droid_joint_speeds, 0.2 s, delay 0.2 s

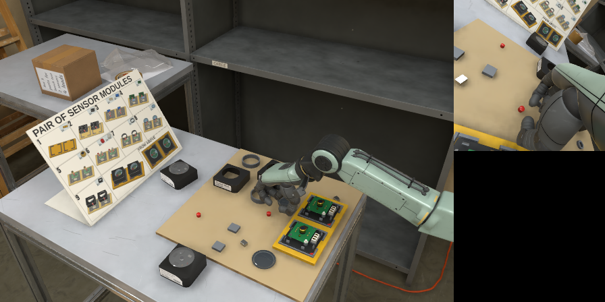R joints 14 5 100 -6 -67 9, 607 -132 40, 2 -1 -100, 92 -39 2, 10, tips 22 35 129, 24 77 131, 8 52 89, -14 49 80. Torso joints 832. Base. Camera 416 696 829, 30 -76 -58, -94 -34 -3

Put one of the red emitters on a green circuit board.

[-0.01, 0.01, -0.04, -0.03, 0.03, 0.05, 0.91, 0.000, 0.000, 0.000, 0.000, 0.000, 0.000, 0.000, 0.000, 0.000, 0.000, 0.000, 0.000, 0.000, 0.000, 0.000, 0.00]
